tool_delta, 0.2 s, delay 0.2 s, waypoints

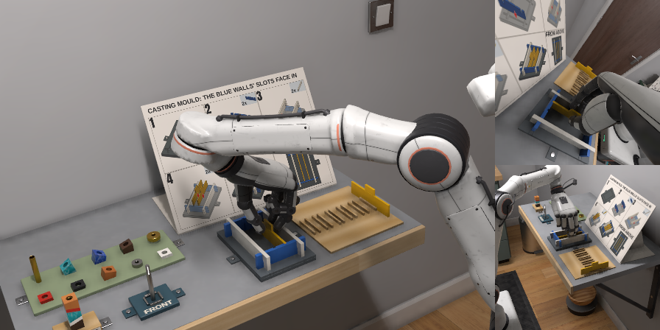R -14 740 1138, 3 100 3, 87 -4 49, 15, tips 21 48 177, 34 85 178, 8 85 178, -14 57 88, -30 55 81. Camera 803, -4 47 88, 100 8 0

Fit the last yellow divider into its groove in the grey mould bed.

R501501485500499502501t500499500i500500500m500500500r499500506l501500503
